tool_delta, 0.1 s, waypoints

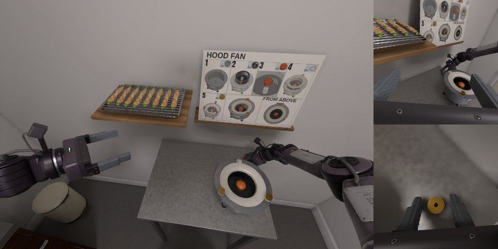R 355 756 487, -43 82 38, 66 0 75, 43. L -193 328 257, 80 22 56, 60 -14 -79, 110. Base. Head 0 44. Camera 775, 0 70 72, 100 0 0

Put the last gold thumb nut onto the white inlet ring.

R500500499500500500460 L500501501500500500500 B500500500 E500501
